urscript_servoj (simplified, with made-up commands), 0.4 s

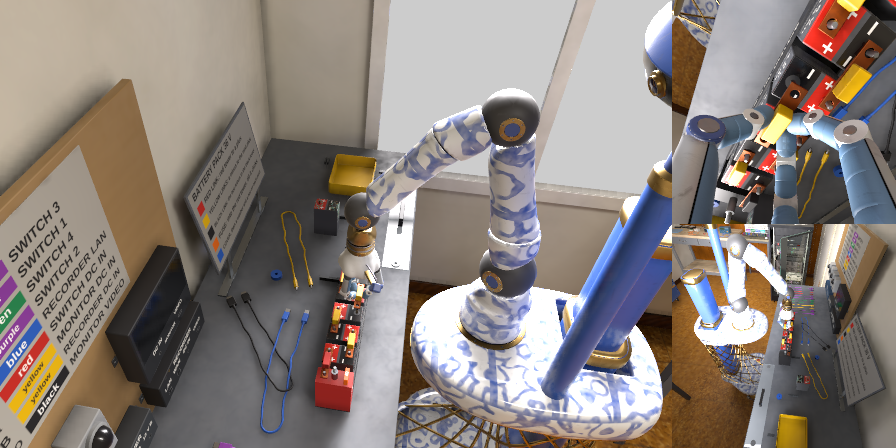R joints 40 8 41 134 -9 40 8, 367 -9 149, 0 -1 -100, 100 -1 0, 9, tips 0 -18 147, 7 7 143, -7 7 144. Torso joints 557. Base. Camera 304 771 1075, 11 -73 -67, -99 -16 2
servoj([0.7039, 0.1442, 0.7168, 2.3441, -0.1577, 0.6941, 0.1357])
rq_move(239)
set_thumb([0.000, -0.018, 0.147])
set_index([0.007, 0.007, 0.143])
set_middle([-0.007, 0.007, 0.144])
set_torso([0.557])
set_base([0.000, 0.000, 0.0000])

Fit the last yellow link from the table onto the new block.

servoj([0.6903, 0.1933, 0.7066, 2.3193, -0.1833, 0.7179, 0.1476])
rq_move(255)
set_thumb([0.000, -0.003, 0.140])
set_index([-0.001, -0.001, 0.137])
set_middle([0.001, 0.000, 0.138])
